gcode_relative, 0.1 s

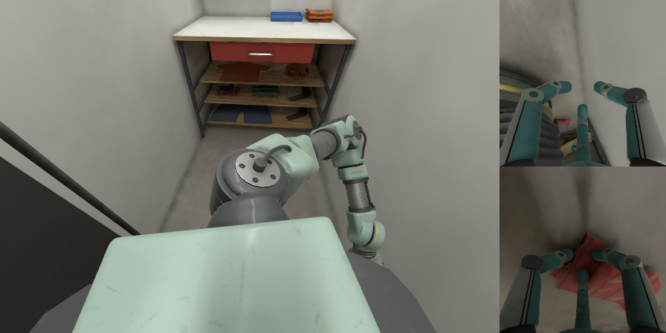R 86 -427 16, 5 -5 -100, 67 -74 7, 35, tips 0 -25 146, 22 13 147, -22 13 146. L 434 156 350, 27 -32 -91, 96 21 21, 40, tips 0 28 147, 24 -14 146, -24 -14 146. Base. Head 84 48. Camera 31 79 1049, 7 66 -74, 99 -11 0

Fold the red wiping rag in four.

T1 G91 G1 X0.0 Y0.0 Z0.0 A0.0 B0.0 C0.0 S1.1
T1 M100 (thumb) 0.0 8.1 -3.9
T1 M100 (index) -10.1 -5.1 -6.0
T1 M100 (middle) 10.2 -5.1 -6.1
